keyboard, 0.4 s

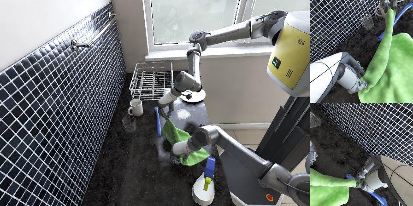R 15 651 651, 1 100 -5, -98 0 -20, 0, tips 17 40 135, 26 54 136, 6 54 137, -11 51 132. L 73 752 446, 5 100 -1, 99 -5 -11, 14, tips 16 -33 134, 25 -63 136, 7 -64 136, -11 -64 131. Camera 1633, -5 64 76, 100 8 0

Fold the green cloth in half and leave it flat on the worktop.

L> x14 thumb 0 -6 1 index 0 8 0 middle 0 7 0 ring 0 6 0
